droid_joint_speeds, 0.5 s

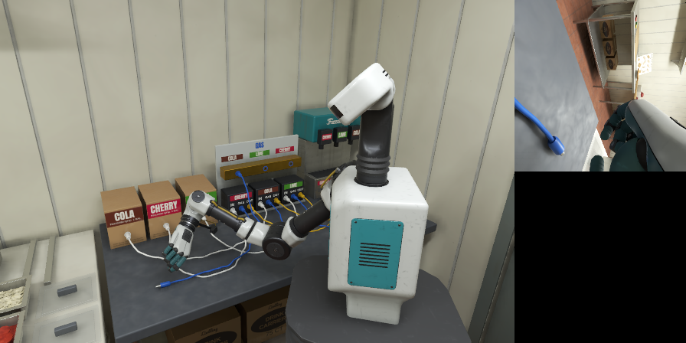R joints 37 11 81 66 -98 -123, 590 -143 79, 60 38 -70, -54 84 -1, 11, tips 17 28 106, 17 66 108, 6 43 74, -10 40 66, -22 39 59. Torso joints 345. Base. Camera 94 670 753, 21 -91 -35, -97 -23 0

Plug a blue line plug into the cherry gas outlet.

[0.10, -0.04, -0.36, -0.03, 0.03, -0.30, 0.88, 0.000, 0.000, 0.000, 0.000, 0.000, 0.000, 0.000, 0.000, 0.000, 0.000, 0.000, 0.000, 0.000, 0.000, 0.000, 0.000, 0.000, 0.000, 0.000]
